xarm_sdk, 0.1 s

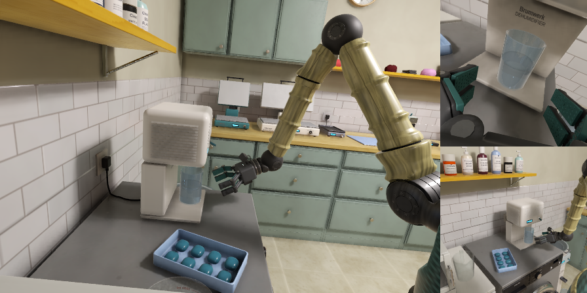R 494 -664 90, 90 -14 -42, -15 -99 1, 112. Camera 843 175 489, -37 -89 -27, -93 35 10
arm.set_servo_cartesian([494.4, -663.6, 89.6, 179.0, -65.0, -7.5])
arm.set_gripper_position(849)

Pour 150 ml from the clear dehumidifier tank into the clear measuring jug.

arm.set_servo_cartesian([529.0, -668.9, 80.3, 178.8, -64.9, -7.4])
